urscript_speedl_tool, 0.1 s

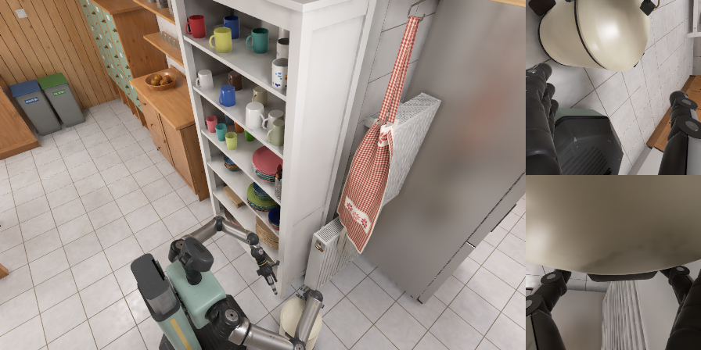R 299 1853 770, 20 94 28, -82 0 57, 99, tips 0 -59 145, 23 101 130, 0 58 147, -23 103 129. L 50 1709 798, 42 70 -58, 9 -66 -74, 126, tips 0 76 145, 23 -74 147, 0 -74 146, -23 -74 146. Camera 2205, -1 70 72, 100 1 0

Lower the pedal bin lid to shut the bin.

speedl(in_tool([-0.012, -0.118, -0.139, 0.00, 0.00, 0.00]), a=5) # right
rq_move(14) # right
set_thumb([0.000, -0.031, 0.001]) # right
set_index([0.000, 0.000, 0.000]) # right
set_middle([0.000, 0.035, 0.001]) # right
set_ring([0.000, 0.000, 0.000]) # right
speedl(in_tool([0.000, 0.000, -0.001, 0.00, 0.00, 0.00]), a=5) # left
rq_move(0) # left
set_thumb([0.000, 0.000, 0.000]) # left
set_index([0.000, 0.000, 0.000]) # left
set_middle([0.000, 0.000, 0.000]) # left
set_ring([0.000, 0.000, 0.000]) # left
